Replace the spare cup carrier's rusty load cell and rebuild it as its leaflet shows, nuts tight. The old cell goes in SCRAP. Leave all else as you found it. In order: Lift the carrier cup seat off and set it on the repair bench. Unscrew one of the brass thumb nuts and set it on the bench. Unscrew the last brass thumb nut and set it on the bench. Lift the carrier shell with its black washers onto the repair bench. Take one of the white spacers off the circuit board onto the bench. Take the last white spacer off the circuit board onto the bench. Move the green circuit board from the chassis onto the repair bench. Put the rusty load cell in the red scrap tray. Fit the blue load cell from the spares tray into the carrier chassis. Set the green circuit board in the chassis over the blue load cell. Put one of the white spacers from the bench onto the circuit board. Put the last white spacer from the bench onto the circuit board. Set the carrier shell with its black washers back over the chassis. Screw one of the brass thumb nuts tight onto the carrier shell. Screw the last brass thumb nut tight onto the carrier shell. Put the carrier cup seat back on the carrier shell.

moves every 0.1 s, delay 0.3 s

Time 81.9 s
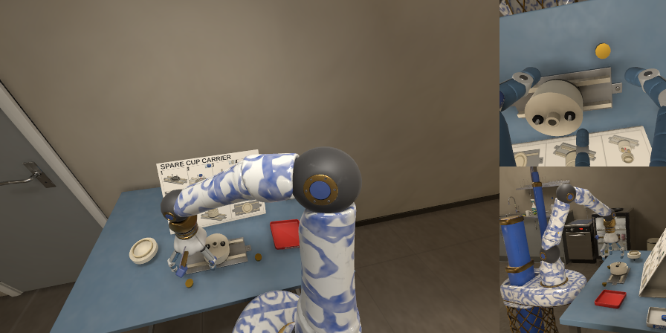C537 R459644320500600499416500555106t500439647i553530647m447530646e527543298

R514499518500551500500
R514500517501548499500
R512501515501543499500
R507500510500528500500
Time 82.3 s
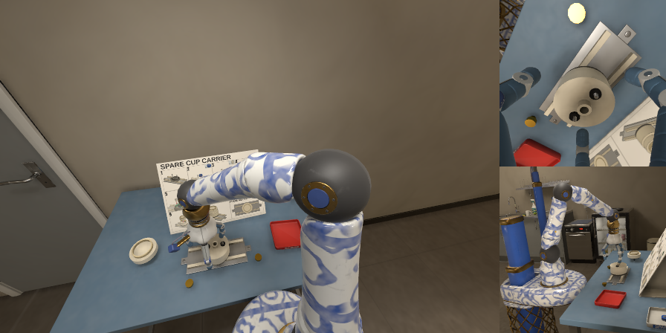C537 R465644328500600499480501598106t500439647i553530647m447530646e526541293

R503500504500510500500
R501500500
hold
hold
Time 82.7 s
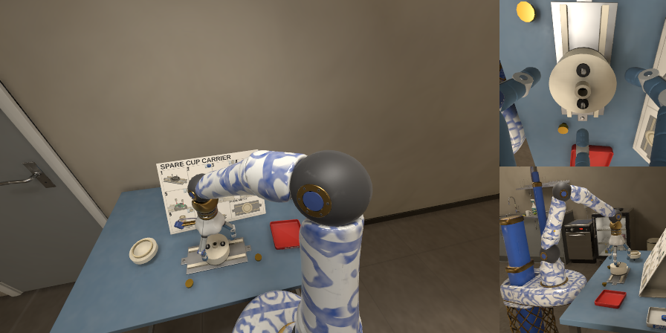C537 R469644334500600499531501595106t500439647i553530647m447530646e526540291

hold
R500504500
R500509500
R500512500
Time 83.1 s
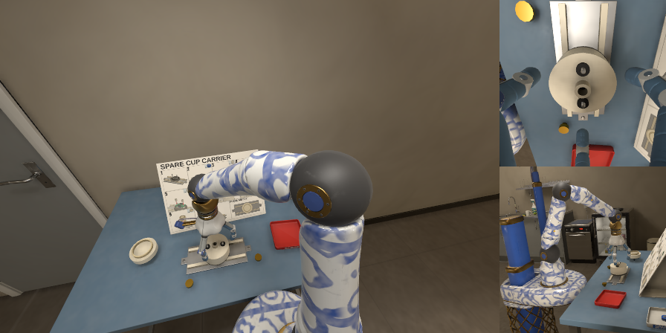C537 R469644334500600499532501595106t500439647i553530647m447530646e526540291

R500514500e501504510
R500515500
R500515500t500504500i497498500m503498500
R500512500t500510500i493496500m508496500
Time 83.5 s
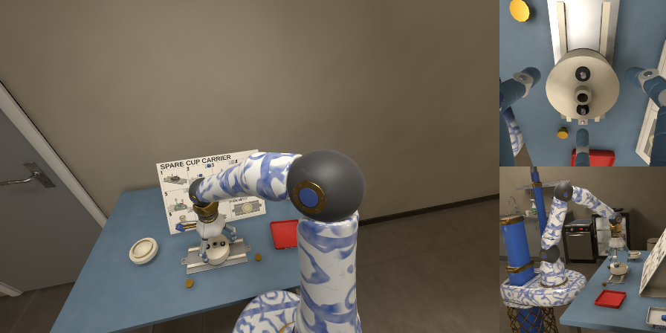C537 R469648334500600499532501595106t500439647i553530647m447530646e525541293

R500508500t500513500i489494500m511494500
R501505500t500509500i490494500m510494500
Rt500494500i499499500m501499500
R500501500t500499500i494496500m507496500
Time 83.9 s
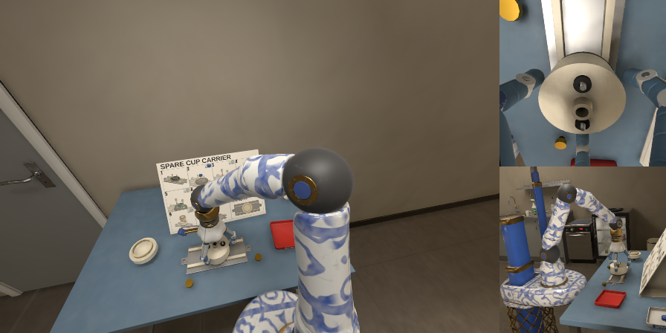C537 R469654334500600499532501595095t500445647i549528647m452528646e524543298

Rt500505500i488494500m512493500
Rt500510500i484492499m516491499
hold
hold
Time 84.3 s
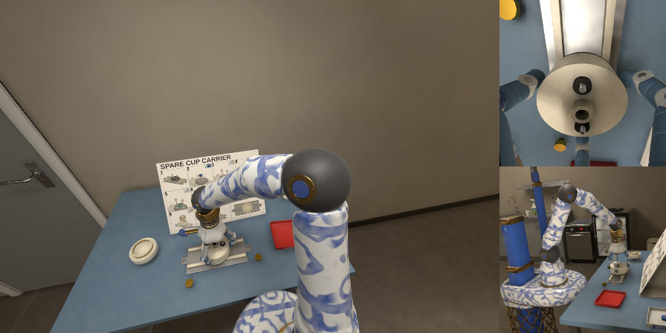C537 R469655334500600499532500595092t500444647i547526646m454526646e524544298

R500499500
R500496501
R500488501
R500479500
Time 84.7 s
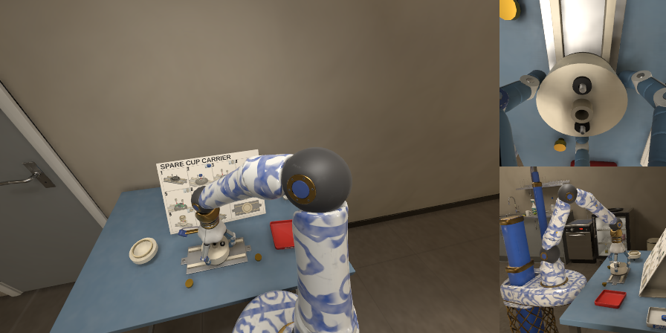C537 R469655334500600499532500595090t500446647i546526647m454525646e524544298

R501470500
R498466499
R487473492m516493498
R474483485
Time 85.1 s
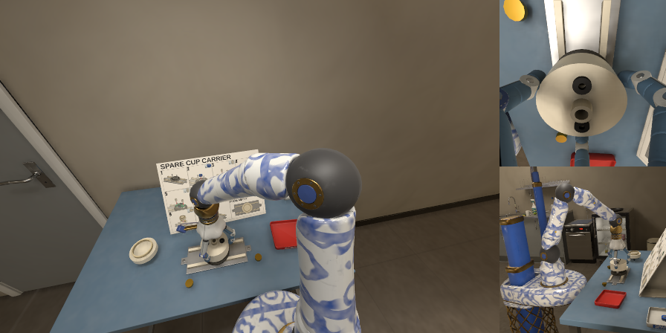C537 R469648334500600500532500595090t500446647i546525647m454525647e525542295

R464495480
R461505477
R461513477
R462518478e477513520
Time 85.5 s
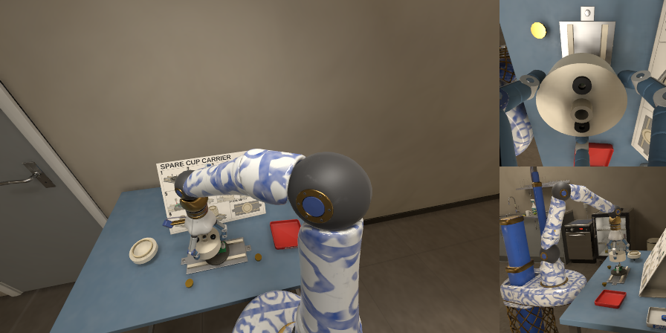C537 R463638331500600500532500595090t500446647i546525647m454525646e524540290

R463522479
R465525480
R468524481
R472523483
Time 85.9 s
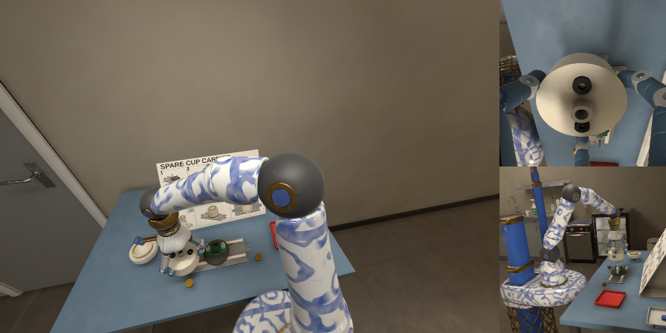C537 R444645319501600499532500595090t500446647i546525647m454525646e515545297

R480522488
R488520493
R496516497
R500511500
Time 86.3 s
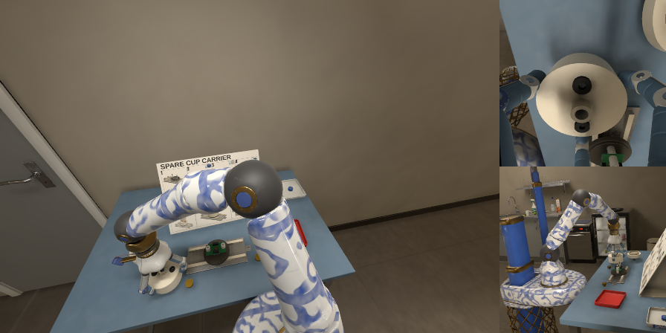C537 R431656311501600499532500595090t500446647i546525647m454525646e502552302

R501506500
R500501500500500501500
hold
hold
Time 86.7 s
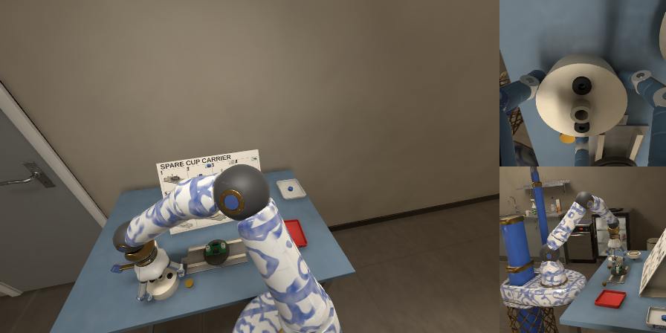C537 R429662310501600500532500595090t500446647i546525647m454525646e497556304

R500500500
hold
hold
hold
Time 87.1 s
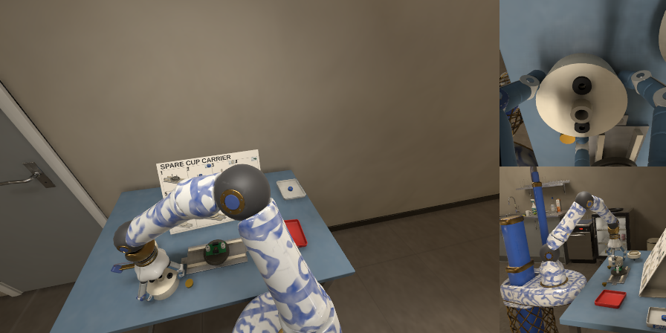C537 R428662310500600500532500595090t500446647i546525647m454525646e497555304

R500500500
hold
hold
hold
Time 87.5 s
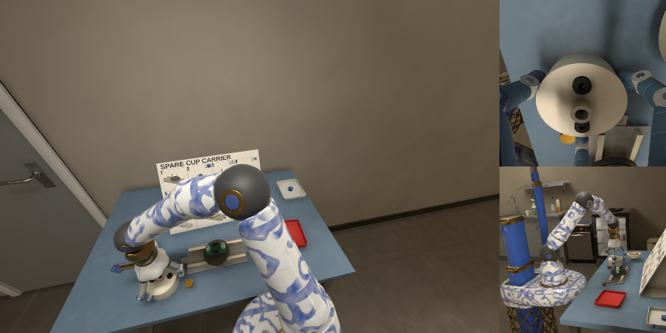C537 R429662310500600500532500595090t500446647i546525647m454525646e497555304

hold
hold
hold
hold
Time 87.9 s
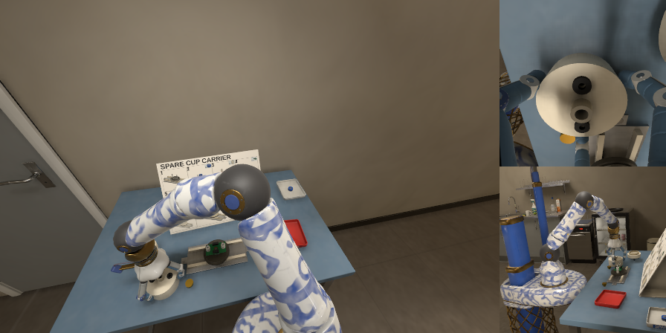C537 R429662310500600500532500595090t500446647i546525647m454525646e497555304

Rt500507500i488495499m513495499
R500501500t500503500i495498500m505498500
Rt500499500i501500500m499500500
Rt500499500i501501500m499500500
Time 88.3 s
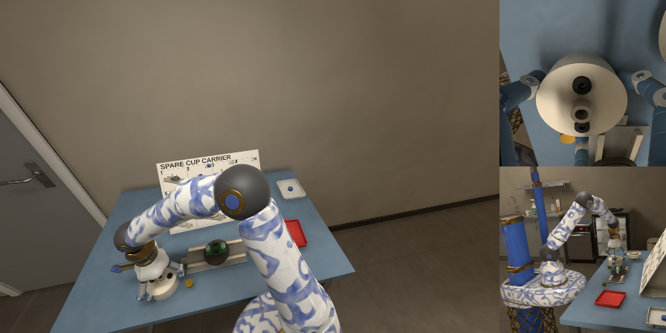C537 R429662310500600500532500595090t500446647i546525647m454525646e497555304

Rt500498500i501501500m499501500
Rt500498500i502501500m498501500
Rt500495500i505503500m495503500
Ri505503500m494504500
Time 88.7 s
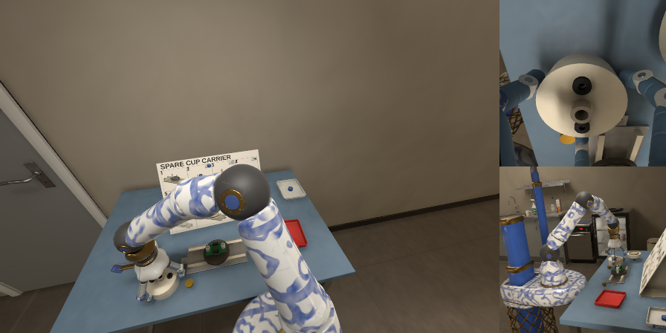C537 R429662310500600500532500595094t500444647i547526647m453526646e497555304

Ri504503500m496503500
hold
R500493500
R500480500
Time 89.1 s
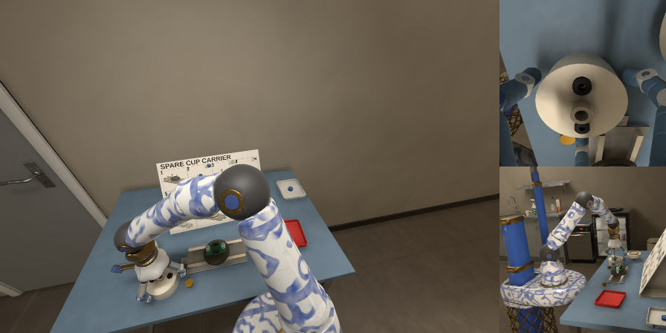C537 R429662310500600500532500595104t500439647i552529647m448529646e497555304

R504470502500496500500t500507500i496498500m505498500
R511467506500487500500t500513500i491495500m510495500
R521472511500480500500i490495500m511494500
R534482518500476499500i490494500m511494500
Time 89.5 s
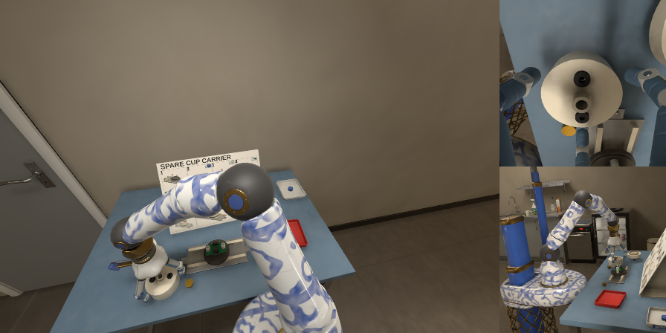C537 R429656310500600500531500595106t500439647i553530647m447530646e499554303

R544489524500474499500t500503499i490494500m511494500
R548493526500473499500t500503500i490494500m510494500e537489497
R549494526500473499500t500507500i489494500m510494500e535491496
R549496526500473499500t500511500i489494500m510494500e532492493
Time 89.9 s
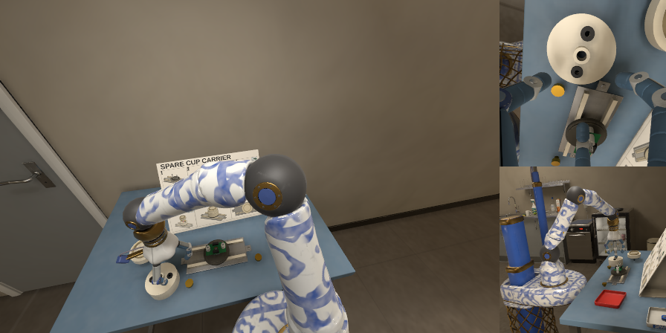C537 R438646315500600500505500600082t500451647i543525647m458524646e510547300

R546497524500475499500t500512500i489494500m510494500
R542497522499477499500t500512500i489494500m510494500
R535501518500480499500t500512500i490494500m509495500
R525508513500484499500t500513500i495497500m504498500
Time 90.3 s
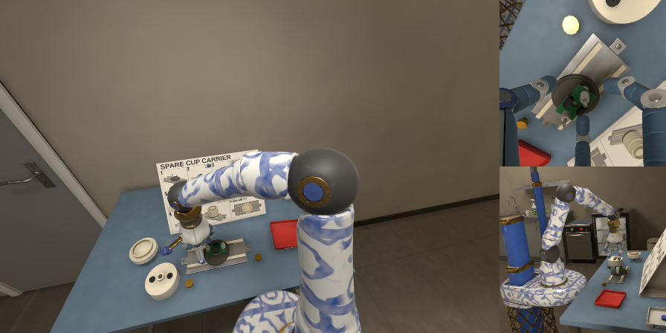C537 R462643328499600500460500592055t500461647i529517647m471517647e525543297

R515512508500489499500t500506500i496498500m504498500
R506511504t500506500
R501507500500499500500t500503499i494497498m505497499
Rt500502500i499499500m501499500
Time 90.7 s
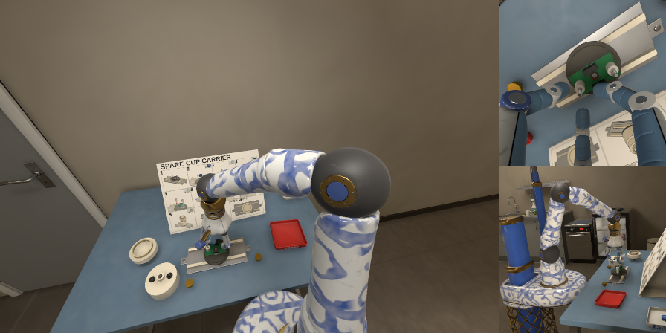C537 R475645335499600499436500577031t500476647i520511647m480512647e534541295

hold
hold
R500505500
R501511500t500503500i497498500m502499500
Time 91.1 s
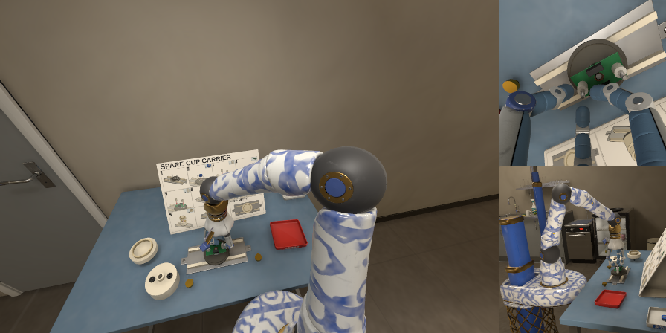C537 R476648335499600499434500575023t500479647i516509646m483510646e534542297

R501513500t500506500i495497500m504498500
R500511500
R500507500t500506500i495497500m504498500
Rt500506500i495497500m504497500
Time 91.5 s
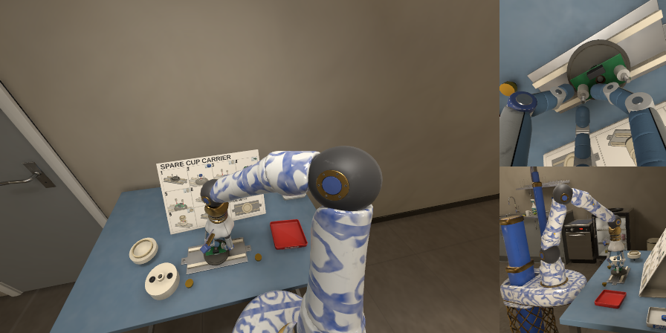C537 R476651335500600499434500575022t500481647i516509647m483510647e534543299

Rt500506500i499500500m504497500
Rt500500499i499500499m505497500
Rt500504497i493496496m504498497
Rt500507496i489493494m508495495
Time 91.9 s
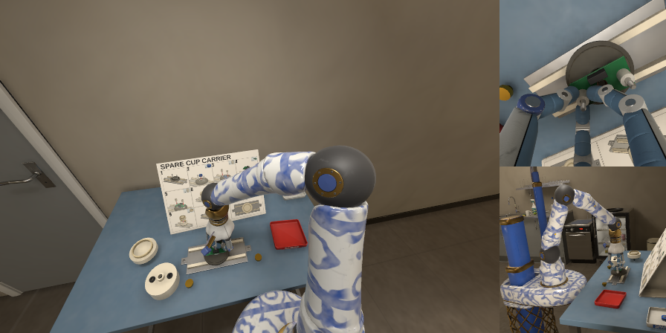C537 R476653335500600499434500575012t500487648i512507648m488507647e534544301

Rm507496495
Rt500508497
R500497500
R500491500
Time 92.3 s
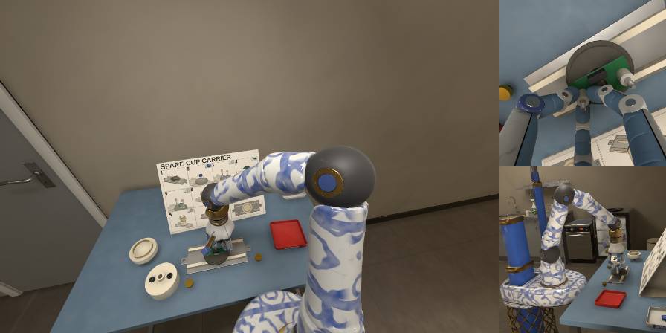C537 R476653335500600499434500575010t500487647i512506647m489507647e534544301

R500485500
R500480500e504495490
R501481495t500508496i489493494m509494495e503494485
R504489481t500509495i488492493m510494494e500491476
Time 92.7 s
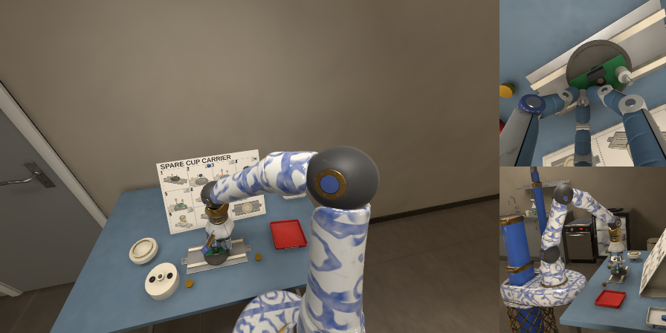C537 R476651335499600500434500575010t500488647i511506647m489507646e534543299

R506501468500500499500t500508496i489493494m509494495
R507516461i491494495m508495495
R507527460i489493495m509494495
R507529462t500509496i488493494m511494494
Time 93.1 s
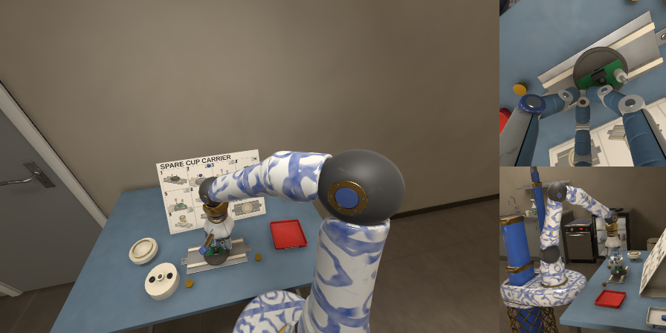C537 R477644329499600500434500575010t500488647i511506647m489507646e535540291

R506528469i488492493
R503527480
R502524491
R501517497
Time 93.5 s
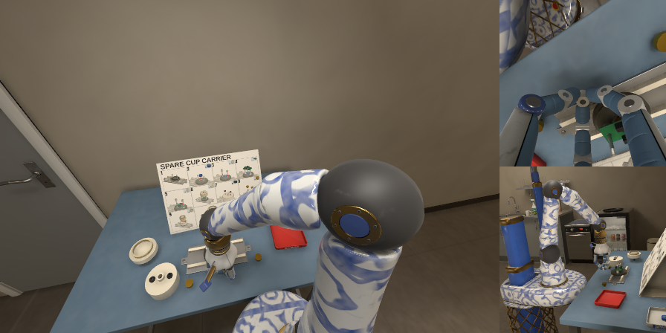C537 R480654314500600500434500575010t500488647i511506647m488507646e531537282

R500509499
Rt500508496i490494494m510494495
R500501500t500507497i492495496m508495496
Rt500508496i491494495m509495495
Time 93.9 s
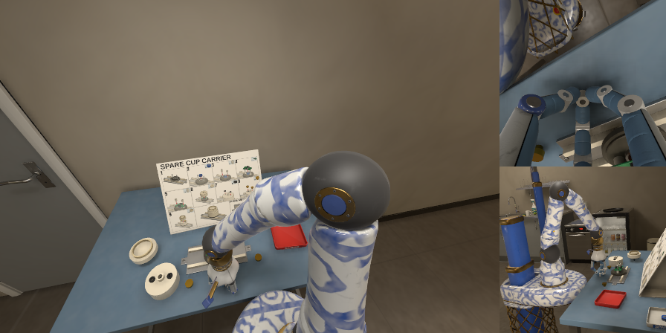C537 R481665308500600500434500575009t500488647i511506647m488507646e529540289

Rt500509496i490493494m511494494
R500500500i489493494
hold
hold
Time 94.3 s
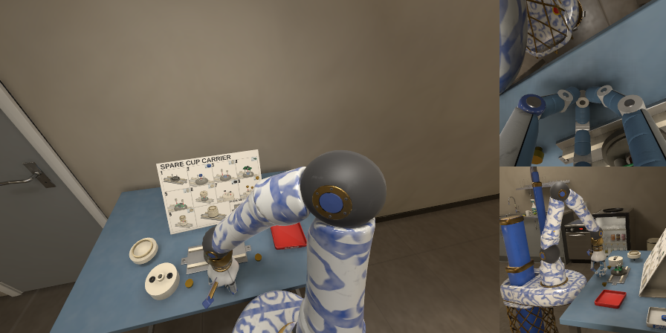C537 R480666309500600500434500575009t500488647i511506647m488507646e529540290

hold
hold
hold
hold
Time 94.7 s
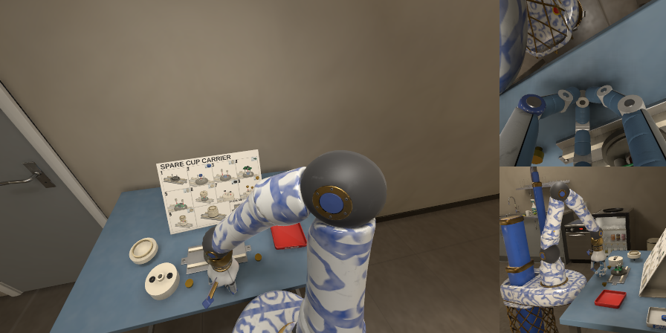C537 R480666308500600500434500575009t500488647i511506647m488507646e529540290

hold
Rt500507496i491494495m509495495
Rt500503499i497498499m503498499
Rt500499500i501500500m499500500
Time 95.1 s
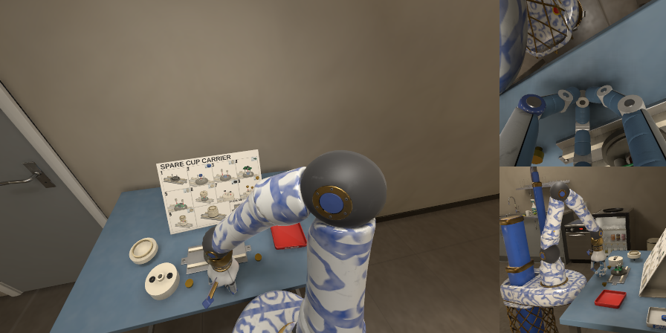C537 R480666308500600500434500575009t500488647i511506647m488507646e529540290

Rt500499500i501501500m499501500
R500500501t500498500i501501500m499501500
Rt500498500i502501500m498501500
Rt500495500i505503500m496503500
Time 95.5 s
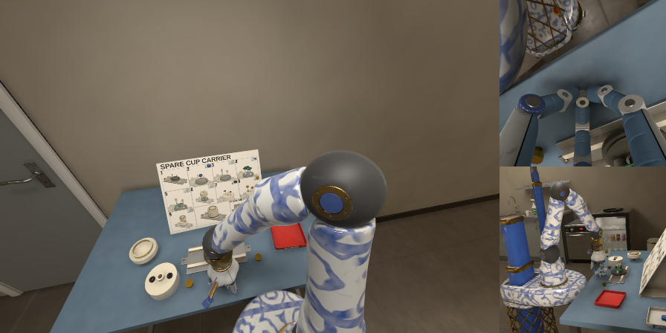C537 R480666308500600500434500575011t500487647i511507647m487507647e529540290

Rt500494500i506503500m495503500
R500499500m497502500
R500493500
R500485500500501500500i500500499
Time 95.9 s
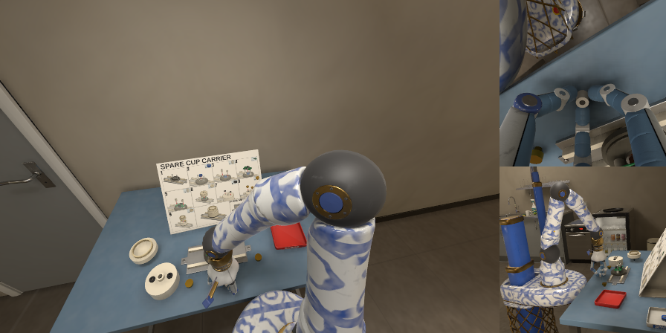C537 R480666309500600500434500575019t500483647i515509647m484509647e529540290

R499478502500508500500
R496474506500517500500
R488473515500524500500
R481474524500528500500
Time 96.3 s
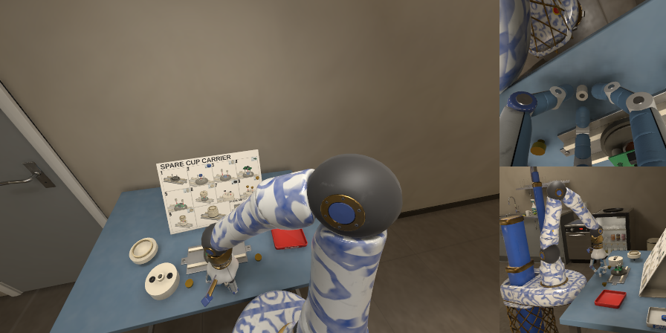C537 R480662309500600500435500576025t500479647i518510647m482510647e530539286

R477476531499532500500
R475478533500533500500
R475485534500532500500
R476493532500530500500
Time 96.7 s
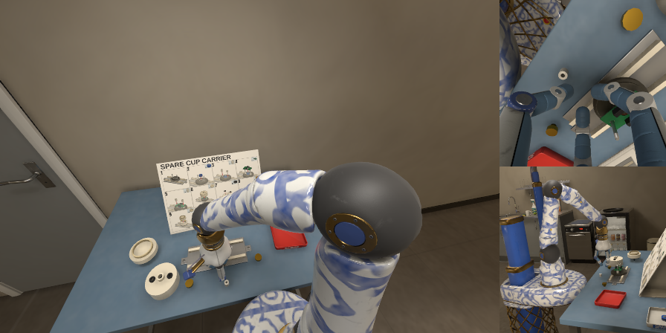C537 R474649317500600500469500595025t500479647i517510646m482510647e529537280

R483506523501526500500
R492519510501521500500t500503499i499500500m502499500
R498523502501513501500t500506499i496498500m505497500
R500520500t500506500e498505510
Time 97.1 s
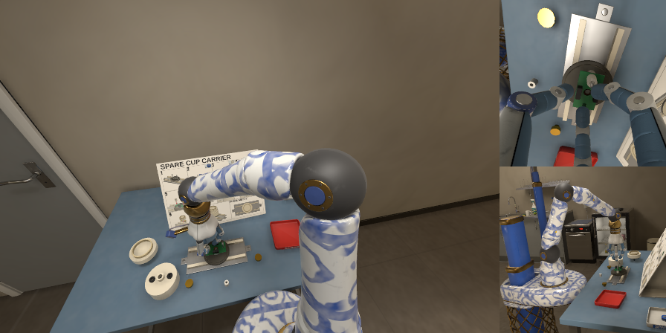C537 R464644331501600499517501599025t500479647i517510646m482510647e526542294

R500512500t500505500i496498500m505497500
Rt500504500i496498500m505497500
Rt500505500i496498500m505497500
Rt500500499i496497500m501500499
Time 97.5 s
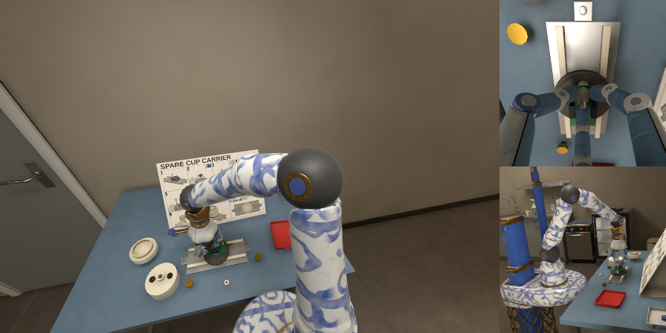C537 R463653332500600499532501595016t500485647i514508646m486508647e523545301

Rt500503498i497498498m505497497
Rt500506496i493496495m509495494
Ri493496495
R501494500m508495496
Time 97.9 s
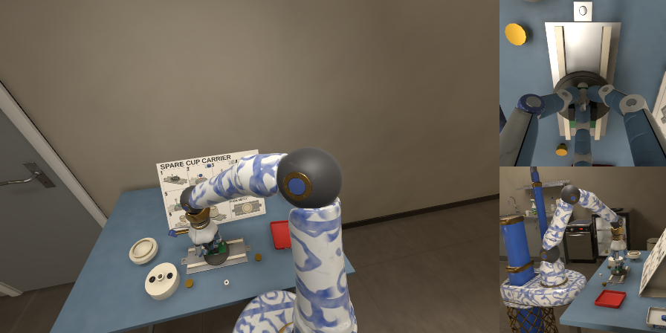C537 R463653332500600500532500595012t500486647i512507647m488507648e523545301

R500488500t500506498
R500482500
R500479499
R501484488
